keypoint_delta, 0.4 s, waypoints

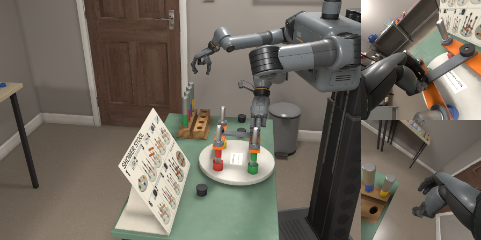R 95 682 1870, 0 100 1, -93 0 38, 49, tips 17 14 124, 26 79 124, 6 80 125, -13 41 67. L 284 740 1329, 0 100 -1, 20 1 98, 23, tips 16 -28 123, 25 -67 124, 6 -67 125, -14 -43 56. Base. Camera 916, -1 46 89, 100 3 0

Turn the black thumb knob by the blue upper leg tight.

R500500500495500502504501499t500500500i500500500m500500500r500500500 L499499500495499507500499496t500503500i500497500m500497501r500501500 B500500500
